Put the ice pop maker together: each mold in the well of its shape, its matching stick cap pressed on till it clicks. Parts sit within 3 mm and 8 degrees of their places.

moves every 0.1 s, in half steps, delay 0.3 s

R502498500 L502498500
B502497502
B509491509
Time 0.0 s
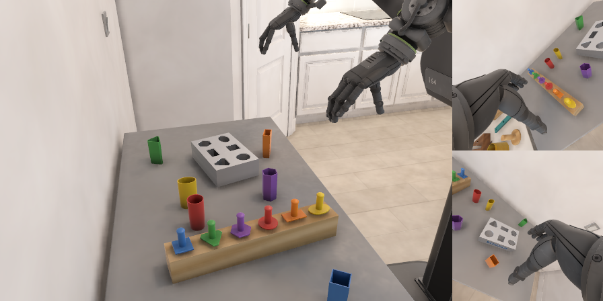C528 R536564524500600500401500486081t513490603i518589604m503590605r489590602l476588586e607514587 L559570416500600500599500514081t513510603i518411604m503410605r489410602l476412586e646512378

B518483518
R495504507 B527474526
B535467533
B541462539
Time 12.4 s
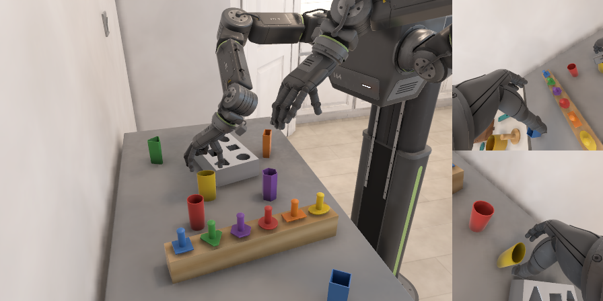C528 R481625463500600500400500490063t513502604i520577605m505577605r492534556l482533550e504550535 L531570413500600500589500545081t513510603i518411604m503410605r489410602l476412586e625512406

R502548500t500507500m500495500
R502534502t500506500i500495500m500495500
Rt500505500i500495500m500495500
Rt500505500i500495500m500495500
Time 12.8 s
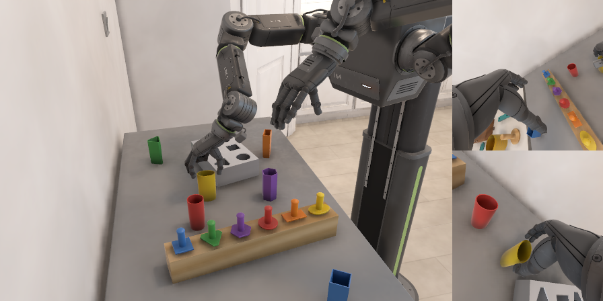C528 R481631463501600500401501489054t513507604i520573605m505574605r492534556l482533550e504552534 L531570413500600500589500545081t513510603i518411604m503410605r489410602l476412586e625512406

Ri500495500m500498500
Rt500499500i501500500
R500496504t500506500i500498500m500497500r500500499l500500499
R500478504t500512499i499496500m500494499r500500498l501500498
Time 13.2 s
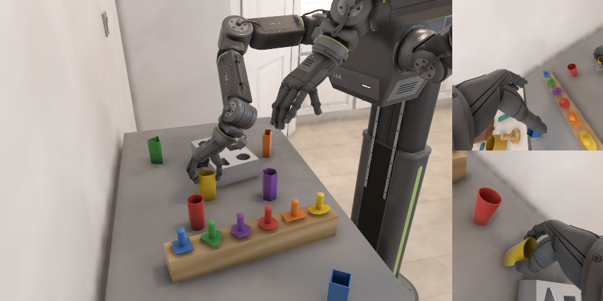C528 R481635463500600500401500489045t513511604i520568605m505569605r492534556l482533550e504555533 L531570413500600500589500545081t513510603i518411604m503410605r489410602l476412586e625512406

R501454506498494500500t501516498i499493499m500493498r500500497
R503436514498482500500m500492498l501500498
R504428522500468500500t501515497i500492499m500491498r500500498l501500498e489446549
R505434532500460500500r500500498l500500498e488448560
R506444536500456500500i499493499r500500498l500500498e489456567
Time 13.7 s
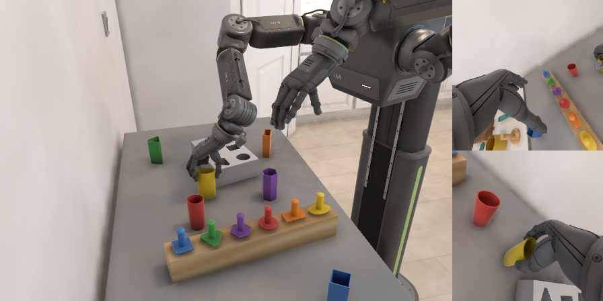C528 R481632463500600500401500489043t513512604i520567606m505569605r492533554l482533549e504553534 L531570413500600500589500545081t513510603i518411604m503410605r489410602l476412586e625512406

R506454542500454500500r500500498l500500498e489466573
R509460545500452500500e492470579
R509464549500454500500r500500498l500501498
R509468551500454500500
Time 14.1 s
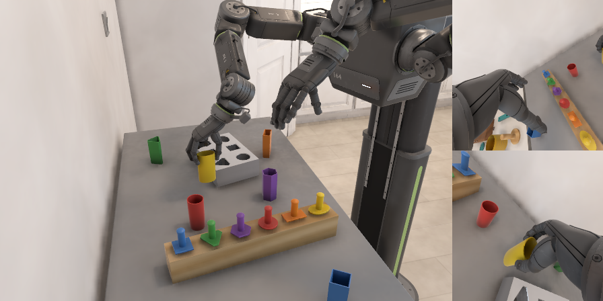C528 R482620467500600500405500468042t513513604i521566605m505568605r492533551l482533546e502544545 L531570413500600500589500545081t513510603i518411604m503410605r489410602l476412586e625512406

R511472553500454500500
R512476555500454498500r500501499l500501499
R512480555500454498500
R510482557500454498500
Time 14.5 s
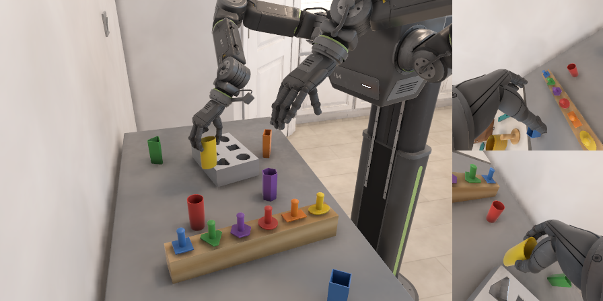C528 R483614475500600500418500442042t513513604i520566605m505568605r492533549l482534544e501539559 L531570414500600500589500545081t513510603i518411604m503410605r489410602l476412586e625512406

R510486557500454500500e510508579
R512488559500454500500r500501499e512514575
R512490559500454500500e513520573
R512490557500452500500e515526571
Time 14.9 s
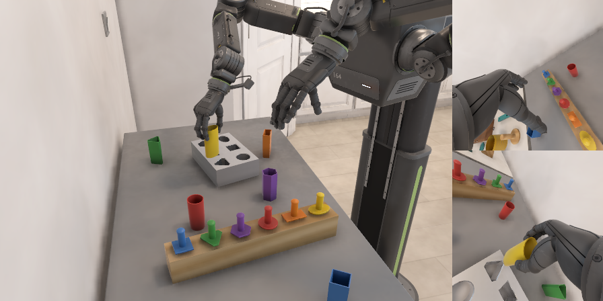C528 R485610484500600500438500422042t513513604i520566605m505568605r492534548l482535543e503538573 L531570414500600500589500545081t513510603i518411604m503410605r489410602l476412586e625512406

R510492557500452500500
R512496559500452500500r499501499
R512498559500452500500
R512500559500452500500
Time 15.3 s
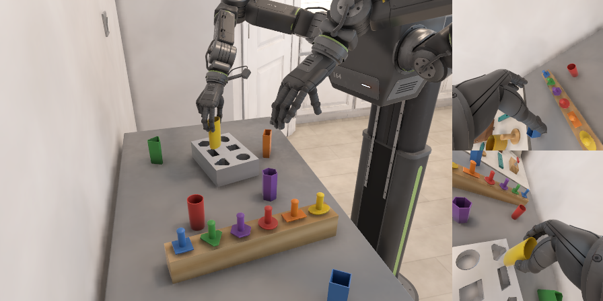C528 R487608495500600500462500407042t513513604i520566605m505568605r492535547l482535543e505541587 L531570414500600500589500545081t513510603i518411604m503410605r489410602l476412586e625512406

R512502559500454500500
R512502557500454500500
R512506557502452500500
R512508557502452500500
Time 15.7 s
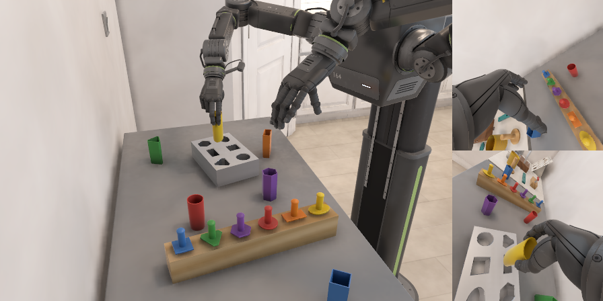C528 R489608505500600500490500400042t513513604i520566605m505568605r491536547l482535543e509546598 L531570414500600500589500545081t513510603i518411604m503410605r489410602l476412586e625512406

R512510559500452500500
R512514561500456500500
R512522559500464500500
R511526551500476500500
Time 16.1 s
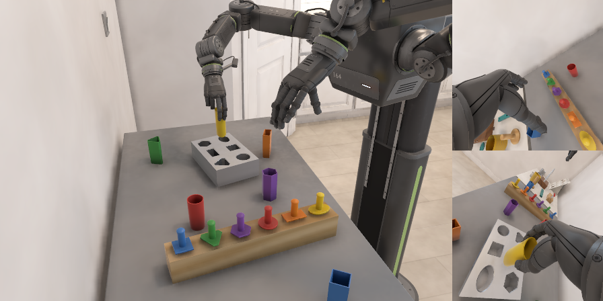C528 R491609515500600500518500402042t513513604i520566605m505568605r491536547l482535543e512551604 L531570414500600500589500545081t513510603i518411604m503410605r489410602l476412586e625512406

R507520533502486500500
R506510516
hold
hold
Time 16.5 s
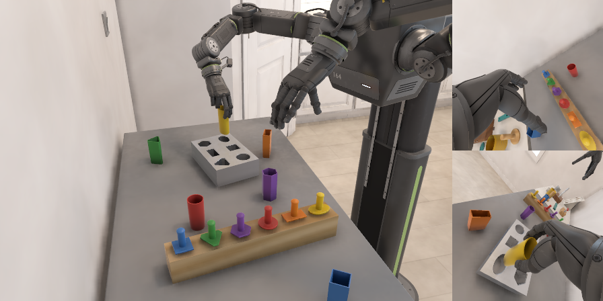C528 R493613525500600499540499408042t513513604i520566605m505568605r491536547l482535543e516554609 L531570414500600500589500545081t513510603i518411604m503410605r489410602l476412586e625512406

hold
hold
R502498502
hold
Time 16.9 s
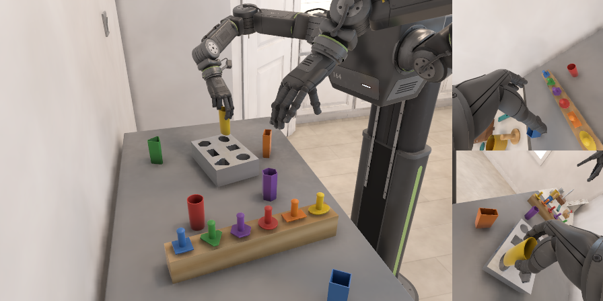C528 R493614527500600500543500410042t513513604i520566605m505568605r491536547l482535543e516555610 L531570414500600500589500545081t513510603i518411604m503410605r489410602l476412586e625512406

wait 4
R502500498
hold
hold
hold
R501518506500498502500
R499542510500498504500e498504496
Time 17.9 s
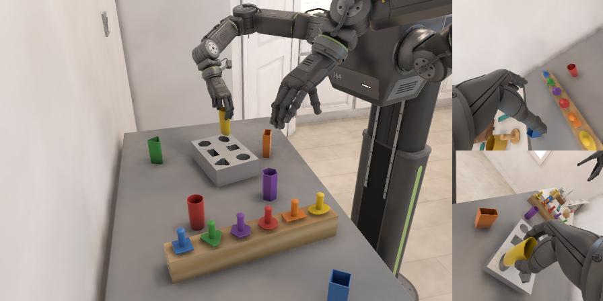C528 R493614527500600500543500409042t513513604i520566605m505568605r491536547l482535543e516555610 L531570414500600500589500545081t513510603i518411604m503410605r489410602l476412586e625512406

R499568510500498504500
R501580506t500512499i499495500m500493499
R502576502t500504500i500498500m500498500
R502560502t500499500i500501500m500501500
R502534502t500499500i500501500m500501500
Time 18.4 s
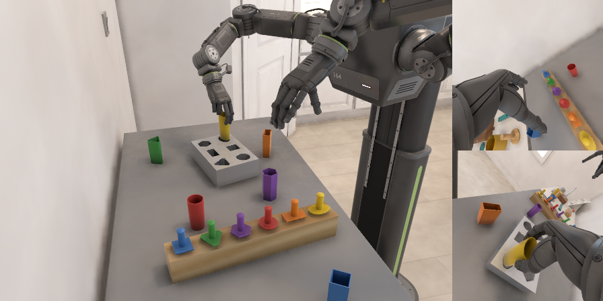C528 R493620528499600501543501410042t513513604i520566605m505568605r491536547l482535543e515556609 L531570414500600500589500545081t513510603i518411604m503410605r489410602l476412586e625512406

R502514502t501498500i500502500m500501500
Rt501498500i500503500m500502500
Rt500494500i500506500m500505500r500499501l500500501
Rt500494500m500507500r500498503l500499503
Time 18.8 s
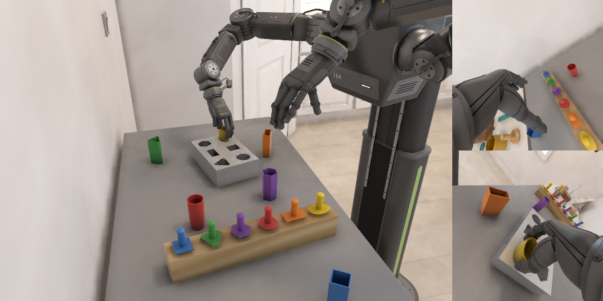C528 R493632528499600501544501410045t512511604i520568605m505570605r491536547l482535543e514559607 L531570414500600500589500545081t513510603i518411604m503410605r489410602l476412586e625512406

Ri500504500m500504500r500499505
Rm500499500l501499504
R502490500t500499500m500498500r500500502l501499503
R502468500r500500502l501499503
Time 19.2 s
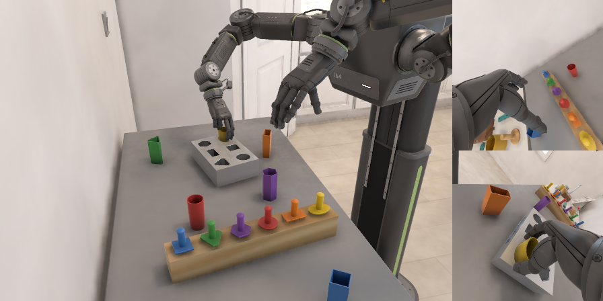C528 R493632528498600501544501410055t513506604i520573605m505575605r491534548l482534544e514559607 L531570414500600500589500545081t513510603i518411604m503410605r489410602l476412586e625512406

R496442498500504500500t500502500i500497500m500497500r500500504l500500503
R478414496500512500500t500506500i499498500m500498500r500500503l500500501e507472507
R453406493500524500500t500502500i500499500m500499500l500500501e500470498
R418420484500534498500i500499500m500499500e488472481
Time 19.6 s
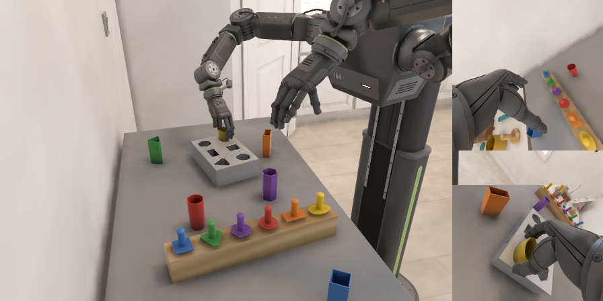C528 R493631528498600501544501410058t513504604i520575605m505575605r491534552l482533548e514559608 L531570414500600500589500545081t513510603i518411604m503410605r489410602l476412586e625512406

R391450479500542498500e476482464
R375478476498546500500e469490451
R367502475498548500500e464500439
R367516475498550500500e461508430
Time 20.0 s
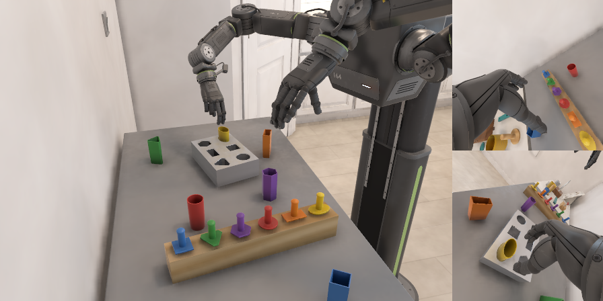C528 R485616527499600501532501405053t513507604i520573605m505573605r491534555l482533550e514554608 L531570414500600500589500545081t513510603i518411604m503410605r489410602l476412586e625512406

R369528477500550500500e462516423
R375540476500548502500e463522415
R385548479500542502500e467530413
R410548483500530504500
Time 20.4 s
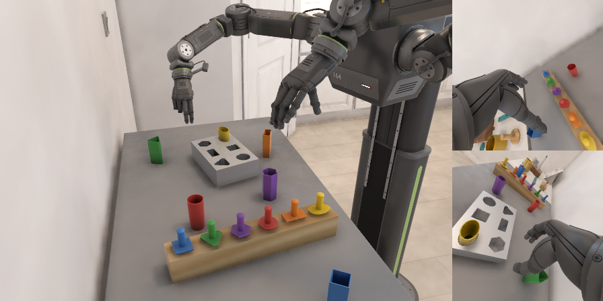C528 R462614523501600500505500400053t513507604i520572605m505572605r491534555l482533550e508554598 L531570414500600500589500545081t513510603i518411604m503410605r489410602l476412586e625512406

R439540490500518504500
R469526495
R490512499500504502500
hold
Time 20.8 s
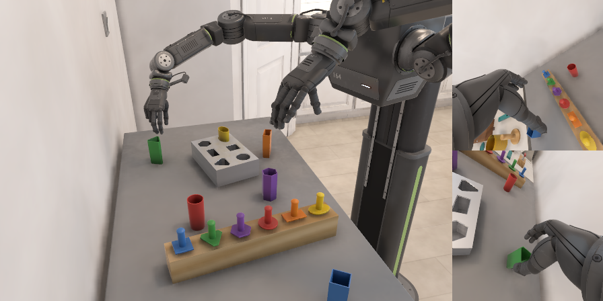C528 R442622519501600500479500402053t513507604i520572605m505572605r491534555l482533550e502558584 L531570414500600500589500545081t513510603i518411604m503410605r489410602l476412586e625512406

hold
hold
hold
hold
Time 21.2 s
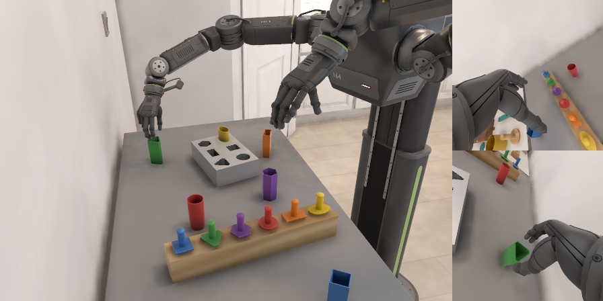C528 R438625519501600500476500403053t513507604i520572605m505572605r491534555l482533550e501561580 L531570414500600500589500545081t513510603i518411604m503410605r489410602l476412586e625512406

hold
R502516500
R502534500t500503500i500498500m500497500
R502548500t500505500i500495500m500495500
R502548500t500505500m500495500
R504532500t500505500i500495500m500495500
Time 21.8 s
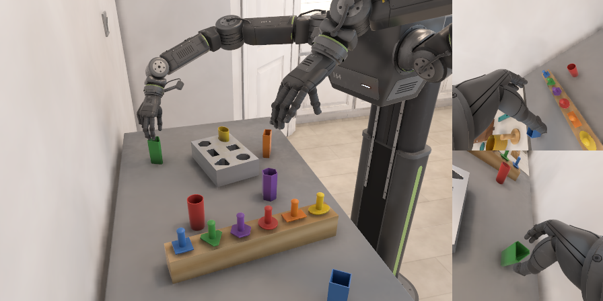C528 R437626519500600500476500403053t513507604i520572605m505572605r491534555l482533550e501561580 L531570414500600500589500545081t513510603i518411604m503410605r489410602l476412586e625512406

Rt500504500i500495500m500495500
Rt500504500i500495500m500495500
Rt500504500i500495500m500495500
Rt499500500i500499500m500499500
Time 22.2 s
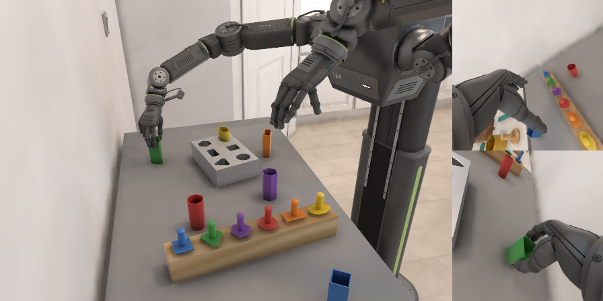C528 R437634518501600500476500403042t513512604i520567605m505567605r491534555l482533550e501566578 L531570414500600500589500545081t513510603i518411604m503410605r489410602l476412586e625512406

R502496500t500506499i499497499m500498499l500500499
R504476498t501513498i499495499m500495498r500500497l501500498
R514452495500498500500t501516497i499493499m500493498
R538428482500496500500l501500498e503448528
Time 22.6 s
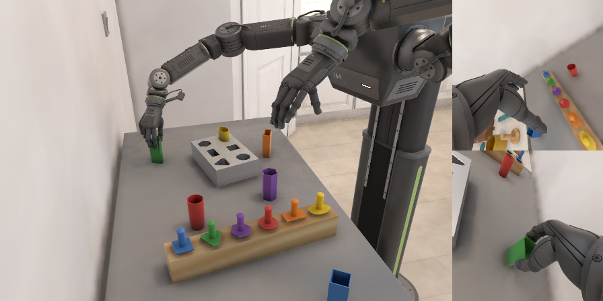C528 R438634518500600500476500403037t513513605i520563606m505563606r491534555l482533550e501566578 L531570414500600500589500545081t513510603i518411604m503410605r489410602l476412586e625512406

R567416467500494500500t501515497i500491498m500492498r500500498l501500498e508434535
R592418455500492500500r500500498e510432535
R607428447500490500500r500500498l500500498e511434527
R617438442500488500500
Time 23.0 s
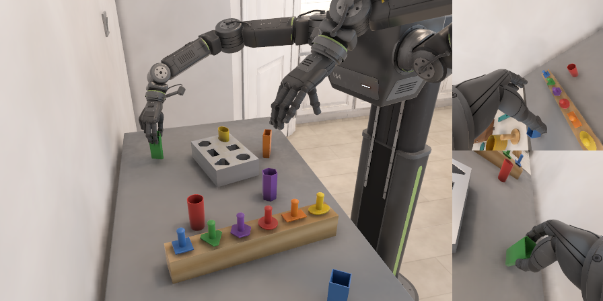C528 R440628517500600500477500403035t513515604i520563605m505563605r491534553l482533548e501562580 L531570414500600500589500545081t513510603i518411604m503410605r489410602l476412586e625512406

R619446440500488498500i499493499r500500498l500500498
R620454438500488498500
R622462437500490498500
R624472437500490498500t502516497i499492499r500501498l500501499e501456474
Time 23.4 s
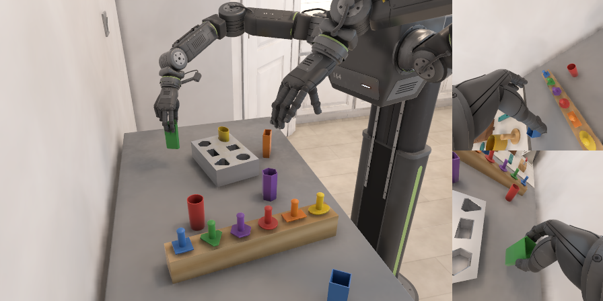C528 R456615508499600500482500402034t513515604i521562605m506562605r492534551l482533546e503550586 L531570414500600500589500545081t513510603i518411604m503410605r489410602l476412586e625512406

R622482437500490498500e499466472
R603498447500492500500e495482466
R579512462500494500500e495490468
R546514479
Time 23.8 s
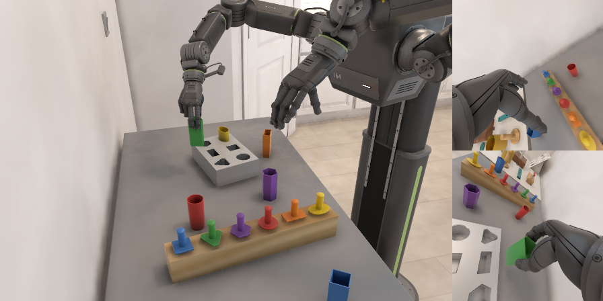C528 R477608497500600500488500401035t513515604i520562605m506562605r492534549l482533544e505542585 L531570414500600500589500545081t513510603i518411604m503410605r489410602l476412586e625512406

R521508492498498498500
hold
hold
hold
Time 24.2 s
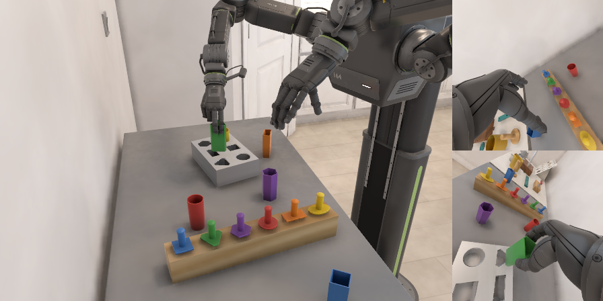C528 R491609489499600501492501400035t513515604i520562606m506562605r492534548l482534544e504538580 L531570414500600500589500545081t513510603i518411604m503410605r489410602l476412586e625512406

hold
hold
R504516502502500498500
R508536503e491526493
